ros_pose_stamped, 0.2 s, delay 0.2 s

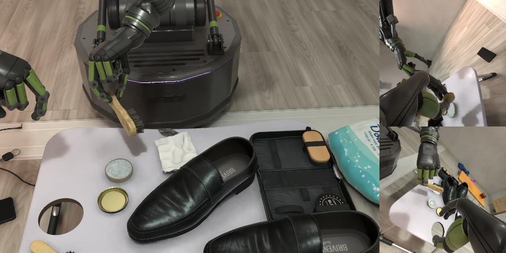R 593 -241 429, 10 0 -100, 4 100 1, 46, tips 15 17 124, 24 77 126, 6 77 125, -10 40 66, -21 39 59. L 483 -97 369, 47 0 -88, -37 91 -20, 6, tips 15 -34 124, 23 -55 125, 5 -56 125, -10 -43 56, -22 -42 51. Camera 1152 13 883, -74 5 -67, 7 100 0
right_pose: {position: {x: 0.5930, y: -0.2415, z: 0.4293}, orientation: {x: 0.020, y: 0.999, z: 0.003, w: 0.048}}
right_gripper: {position: 0.0457}
right_thumb: {thumb_x: 0.0154, thumb_y: 0.0167, thumb_z: 0.1241}
right_index: {index_x: 0.0236, index_y: 0.0774, index_z: 0.1256}
right_middle: {middle_x: 0.0064, middle_y: 0.0774, middle_z: 0.1251}
right_ring: {ring_x: -0.0096, ring_y: 0.0399, ring_z: 0.0657}
right_little: {little_x: -0.0210, little_y: 0.0393, little_z: 0.0592}
left_pose: {position: {x: 0.4827, y: -0.0975, z: 0.3686}, orientation: {x: -0.209, y: 0.947, z: -0.053, w: 0.237}}
left_gripper: {position: 0.0062}
left_thumb: {thumb_x: 0.0150, thumb_y: -0.0344, thumb_z: 0.1240}
left_index: {index_x: 0.0229, index_y: -0.0553, index_z: 0.1250}
left_middle: {middle_x: 0.0047, middle_y: -0.0559, middle_z: 0.1248}
left_ring: {ring_x: -0.0101, ring_y: -0.0433, ring_z: 0.0558}
left_little: {little_x: -0.0221, little_y: -0.0422, little_z: 0.0510}

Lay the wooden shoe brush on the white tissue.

right_pose: {position: {x: 0.5947, y: -0.2456, z: 0.4292}, orientation: {x: 0.022, y: 0.999, z: 0.003, w: 0.047}}
right_gripper: {position: 0.0459}
right_thumb: {thumb_x: 0.0154, thumb_y: 0.0165, thumb_z: 0.1241}
right_index: {index_x: 0.0234, index_y: 0.0781, index_z: 0.1258}
right_middle: {middle_x: 0.0063, middle_y: 0.0779, middle_z: 0.1253}
right_ring: {ring_x: -0.0096, ring_y: 0.0398, ring_z: 0.0657}
right_little: {little_x: -0.0208, little_y: 0.0394, little_z: 0.0593}
left_pose: {position: {x: 0.4827, y: -0.0974, z: 0.3686}, orientation: {x: -0.209, y: 0.947, z: -0.053, w: 0.238}}
left_gripper: {position: 0.0000}
left_thumb: {thumb_x: 0.0160, thumb_y: -0.0604, thumb_z: 0.1130}
left_index: {index_x: 0.0205, index_y: -0.0413, index_z: 0.1190}
left_middle: {middle_x: 0.0049, middle_y: -0.0428, middle_z: 0.1181}
left_ring: {ring_x: -0.0102, ring_y: -0.0435, ring_z: 0.0556}
left_little: {little_x: -0.0218, little_y: -0.0422, little_z: 0.0511}
